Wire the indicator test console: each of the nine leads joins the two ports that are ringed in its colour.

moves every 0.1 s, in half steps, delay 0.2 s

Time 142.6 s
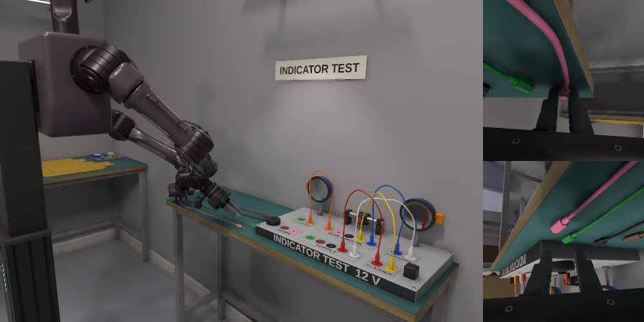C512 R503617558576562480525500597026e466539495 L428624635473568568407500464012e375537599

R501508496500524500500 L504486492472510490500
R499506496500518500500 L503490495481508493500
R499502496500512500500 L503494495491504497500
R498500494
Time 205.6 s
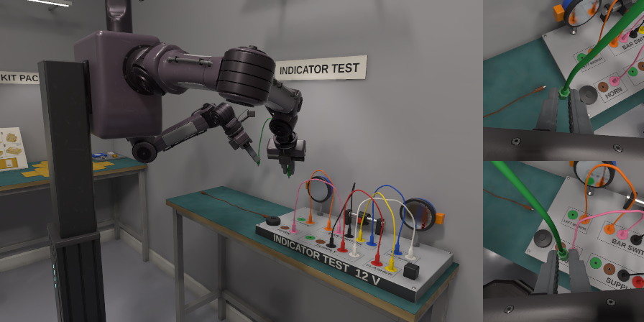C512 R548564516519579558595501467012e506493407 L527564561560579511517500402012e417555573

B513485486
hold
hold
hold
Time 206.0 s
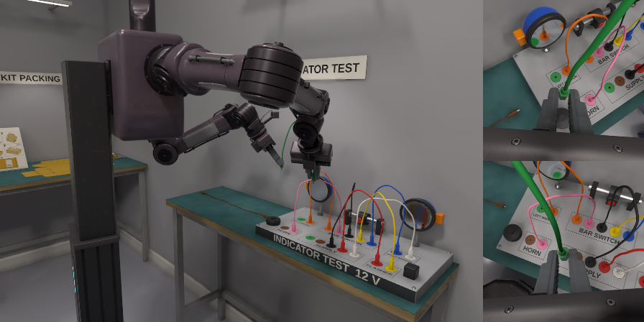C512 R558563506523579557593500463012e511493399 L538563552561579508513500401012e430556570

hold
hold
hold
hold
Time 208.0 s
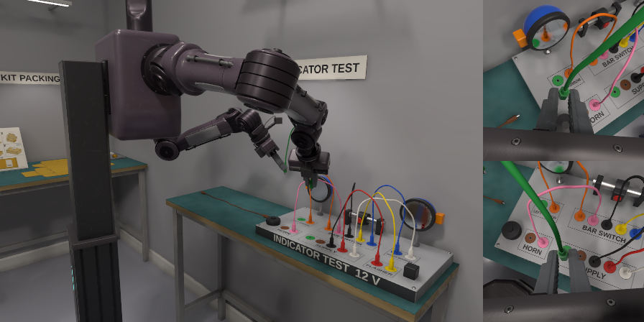C512 R557573507522579557593501463011e513497401 L544572555561579507513499401012e432551580

R505584523 L540584512
R507586527 L537590511
R507584527 L532590507
R505574523 L526582502
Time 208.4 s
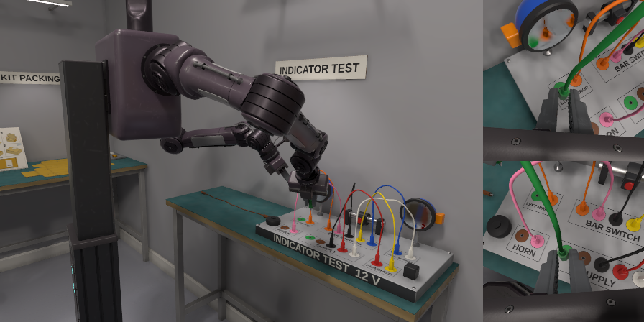C512 R559592512522579557593501463011e516509408 L553590558561579507513499401012e436547586

R504564520 L521570500
R503550516 L515554500
R502538512 L510542499
R500522506 L504528501
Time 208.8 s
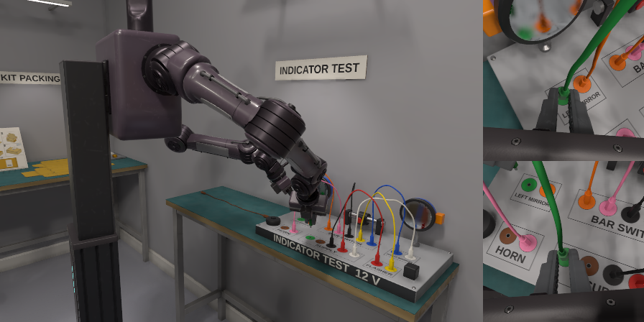C512 R560607517522579557593501463011e517518415 L559606559561579507513499401012e441546583

R499510503 L500514500
R497504503e507500508 L497504499
hold
hold
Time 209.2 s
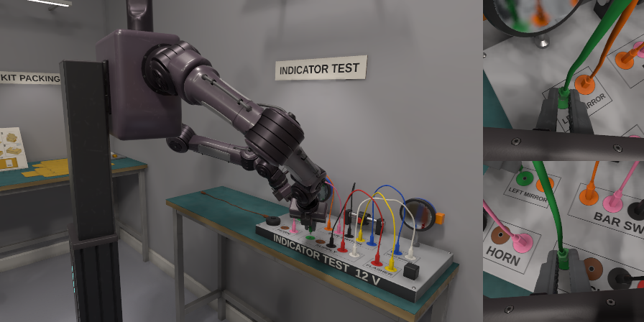C512 R560611518522579557593501463011e517520417 L560611559561579507513499401012e442546581

L498498501
hold
hold
L496498501
L497498503
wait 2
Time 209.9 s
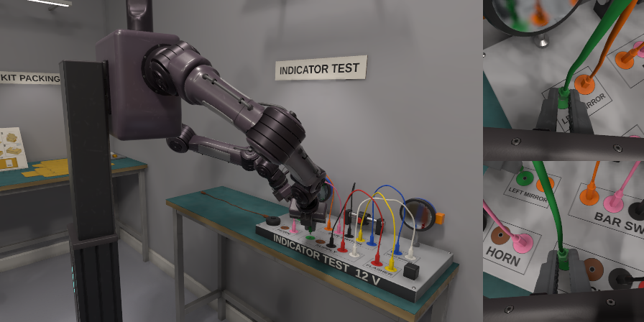C512 R561611518522579557593501463011e518520417 L560611559561579507513499401012e442546581

R497498499
hold
R498502501501500502500 L497502499
R498508501 L497508499
R498512501 L497512499497502499500
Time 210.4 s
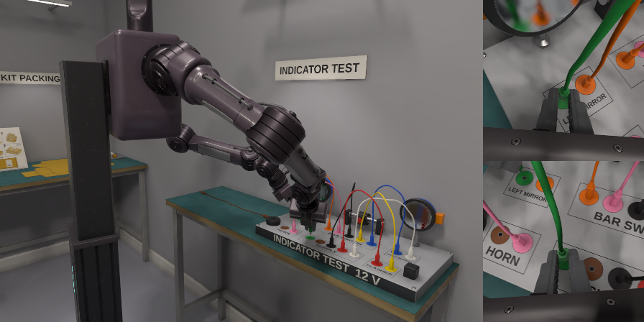C512 R561611518522579557593501463011e518520417 L560611559561579507513499401012e442546581

R497512499 L497512499
R497510499500502500500 L496510499500500500500
R496510499 L496510499
R495510497 L494510500501500502500
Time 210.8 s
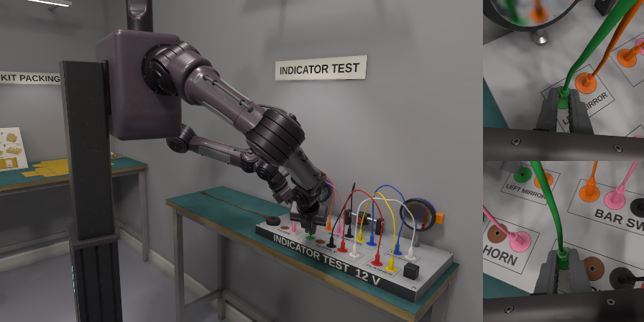C512 R561614518521579558593502463011e518521418 L560614559562579506512498401012e443546580

R494514496498498501500 L492514502
R494516496 L492516502
R494514496496500501500 L492514502499500504500e510494499
hold
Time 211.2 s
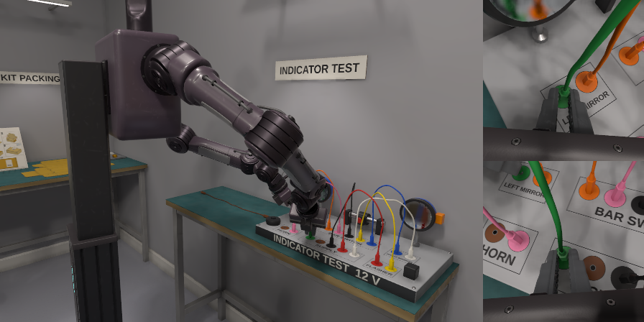C512 R561615518522578558593502463011e517522418 L560615559562578506512498401012e443546579

hold
R494518496495500504500 L492518502
R494522494493500504500 L490522503500500506500
R493524492 L489524504
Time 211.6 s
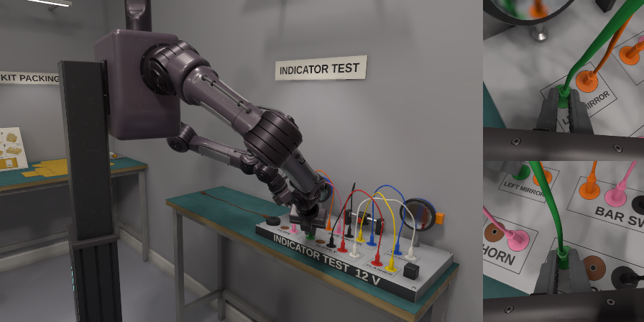C512 R561615518522578558593502463012e517522418 L560615559562578506512498401012e444545580

R491528492 L489524504501500508500
hold
L489522504
hold
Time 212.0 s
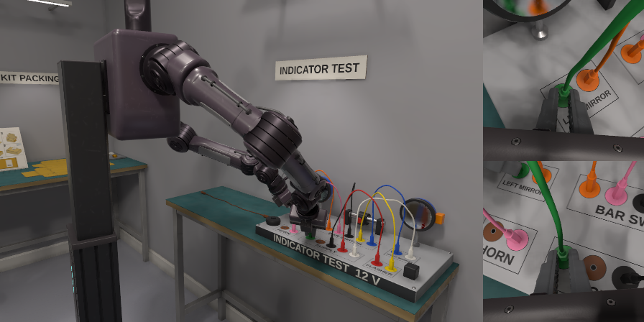C512 R561616518522578558593502462012e517523419 L560616559561579506512498401012e444545579

hold
R491522490493500504500 L489526504
hold
R494512496497500503500 L492514502499500504500
R497500499501500502510 L496500501500500500510
R497498499500500500508 L496498501500500500508
hold
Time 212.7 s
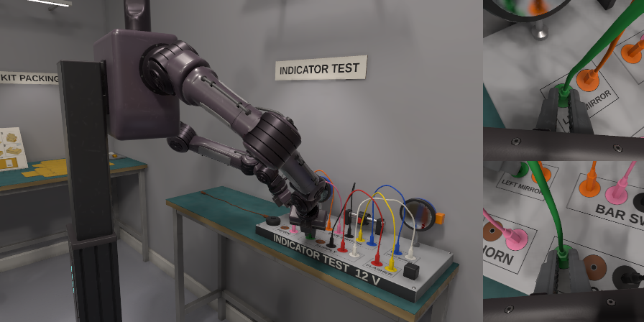C512 R561616518522578558593503462011e517523418 L560616559561579506512498401012e444546580

hold
hold
hold
hold
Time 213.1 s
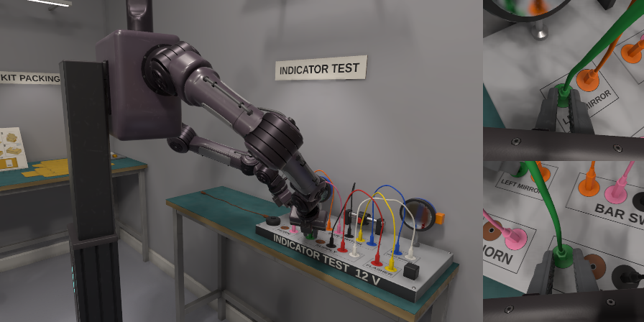C512 R561616518522578558593502462019e517523418 L560616559561579506512498401020e443546580

R498496501 L496494501
R497492499 L494490500
R496482495 L491484499
R493474490 L487474500
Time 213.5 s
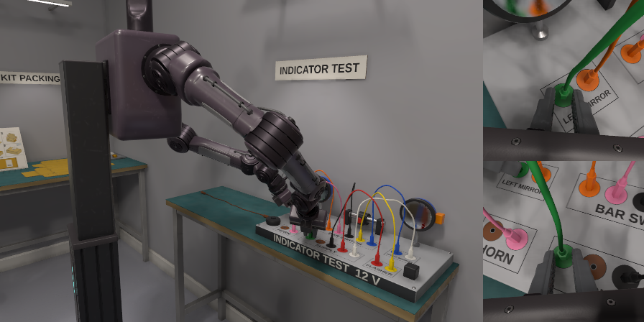C512 R561616517522578558593502462020e517522418 L560615559561579506512498401020e443546580

R491460486 L483460499
R492448482 L479448499
R489434478 L474436498
R488424475 L470424499
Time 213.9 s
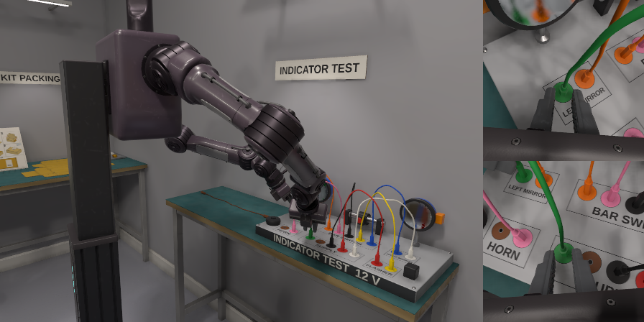C512 R560607514522578558593502462020e516517413 L557607559561579506512498401020e439546584

R487414473 L468414498e482502514
R487406473 L465408495e483504507
R489404478 L462406493e485510492
R493408483 L459408490e488518476
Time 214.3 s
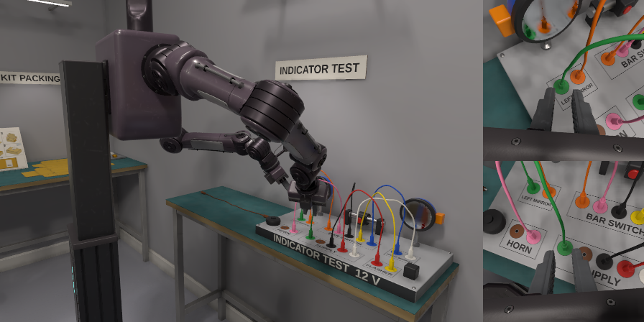C512 R558589508522578558593502462020e514504404 L550589558561579506512498401020e433548587

R497416490 L460416488
R499428496499500498500 L464428486
R500442500 L469444487503500501500
R501456502 L473458488
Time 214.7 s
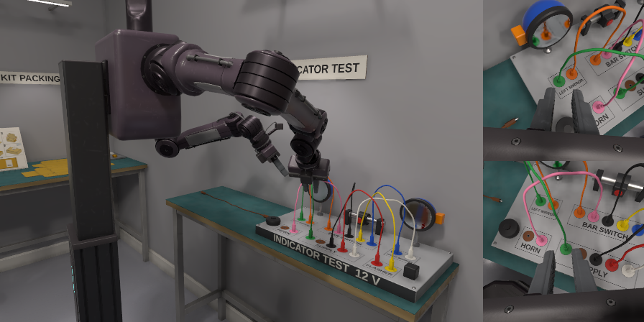C512 R557571506523578558592502462020e511495400 L542570555562579506512498401020e430552580

R502470506497498499500 L479470488
R500480506 L484480490
R499490504500500500500 L491490497
hold
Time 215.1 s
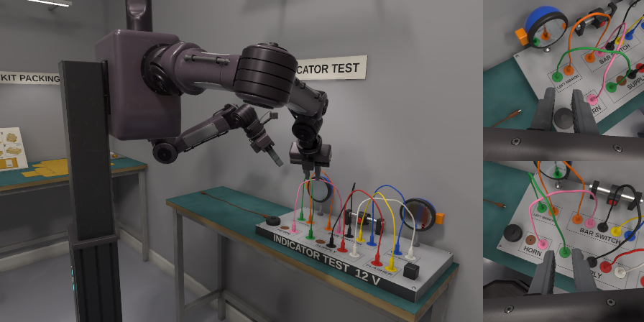C512 R558563506523579557593500463020e511493400 L538563553561579507512499401020e430555571

hold
hold
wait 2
B500508505
B501522514
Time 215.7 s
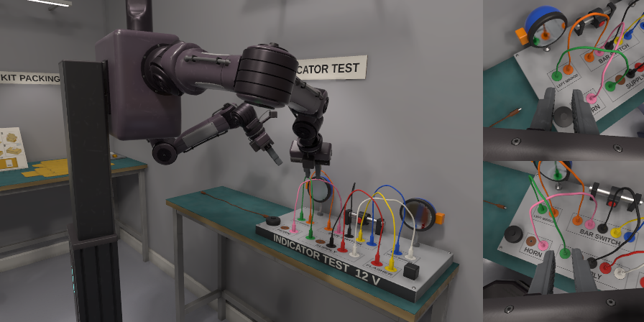C512 R558563506523579557593501462020e511493400 L537563553561579507512500401020e430555570

B501537523
B500548530
B500556535
B500558537
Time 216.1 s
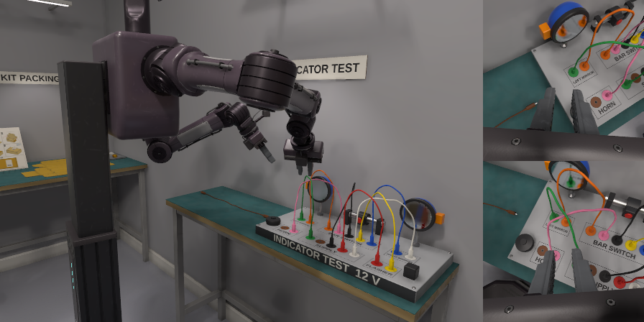C512 R550563527519579559595501468020e510494418 L527563572560579511519500402020e418556582

B500555535
B500546530
B500535522
B500521514
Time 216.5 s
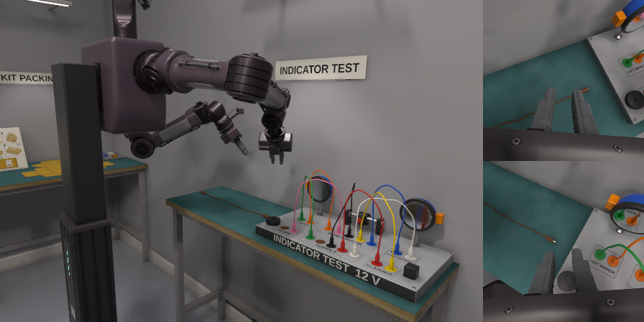C512 R532563562513579560598500479020e504493448 L504563604559579517529499404020e396555602

hold
hold
hold
hold
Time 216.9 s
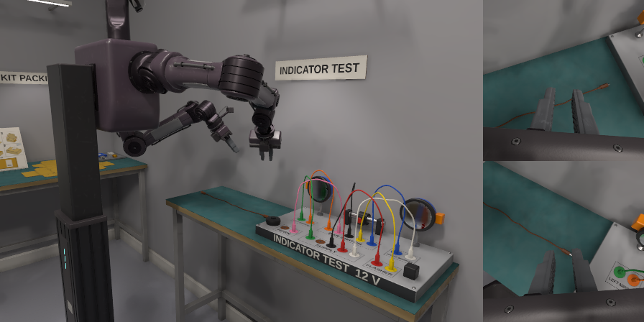C512 R528563569511579560598501481020e503493454 L499563610559579519531499405020e391555606

hold
hold
hold
hold
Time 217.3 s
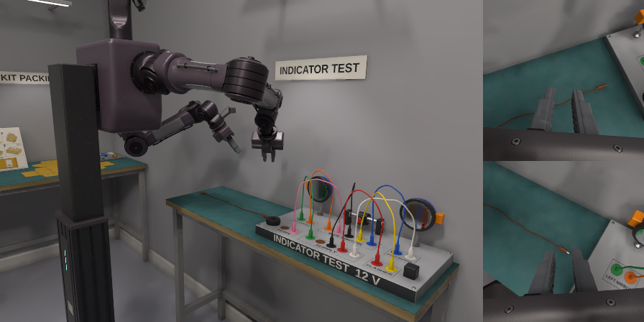C512 R528563568511579561598501481020e503494454 L499563610559579519531499405020e391556606

hold
hold
R496504501497498497503 L492504507503502501500
R495512504495494491504 L484510516503504503503
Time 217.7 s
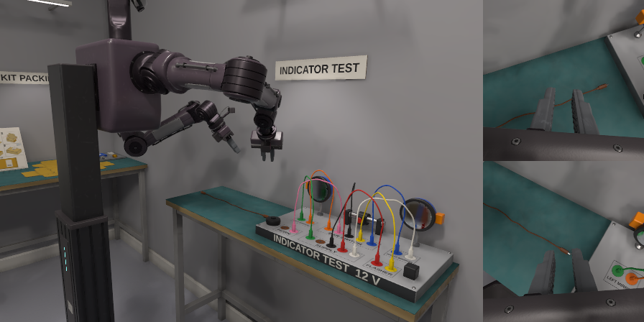C512 R528563568511579561598501481020e503493454 L499563610558579519531500405020e391555606

R497522503491490486500 L478520524506508504500
R499532503488486481506 L472528532511512507505
R499542503483482474500 L465538541516516510500
R501548502479478469500 L458546551518518511503
